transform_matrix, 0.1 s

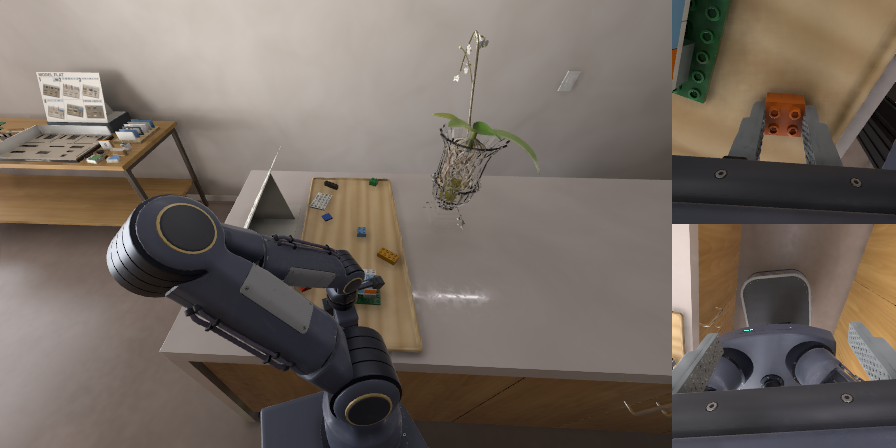R 368 -78 446, 0 0 -100, 0 -100 0, 110. L 77 374 25, 0 0 -100, 1 -100 0, 30. Base. Head 76 44. Camera -10 80 679, 17 70 -70, 97 -24 0
right matrix: 1.000 0.000 -0.001 0.368 0.000 -1.000 -0.001 -0.078 -0.001 0.001 -1.000 0.446; gripper: 0.110
left matrix: 1.000 0.006 -0.004 0.077 0.006 -1.000 -0.003 0.374 -0.004 0.003 -1.000 0.025; gripper: 0.030
base: 0.000 0.000 0.000
head: 1.326 0.769

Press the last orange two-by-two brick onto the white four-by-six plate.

right matrix: 1.000 0.000 -0.001 0.368 0.000 -1.000 0.000 -0.078 -0.001 0.000 -1.000 0.446
left matrix: 1.000 0.006 -0.004 0.077 0.006 -1.000 -0.003 0.373 -0.004 0.003 -1.000 0.027; gripper: 0.001
